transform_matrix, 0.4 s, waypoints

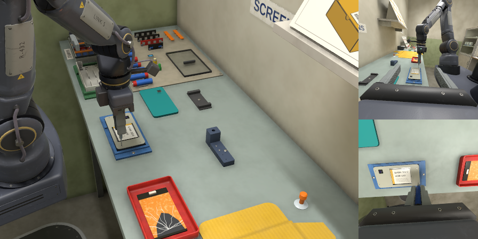R 295 -196 78, 0 -1 -100, -19 -98 1, 12. L 371 100 164, -20 -98 0, -98 20 0, 94. Base. Camera -14 -908 640, 46 68 -58, 83 -55 1
right matrix: 0.982 -0.187 0.001 0.295 -0.187 -0.982 -0.005 -0.196 0.002 0.005 -1.000 0.078; gripper: 0.012
left matrix: 0.001 -0.979 -0.204 0.371 0.001 0.204 -0.979 0.100 1.000 0.001 0.002 0.164; gripper: 0.094
base: 0.000 0.000 0.000

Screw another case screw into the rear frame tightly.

right matrix: 0.461 -0.887 0.000 0.295 -0.887 -0.461 0.003 -0.197 -0.003 -0.001 -1.000 0.076; gripper: 0.000
left matrix: 0.002 -0.979 -0.204 0.371 0.001 0.204 -0.979 0.100 1.000 0.001 0.001 0.164
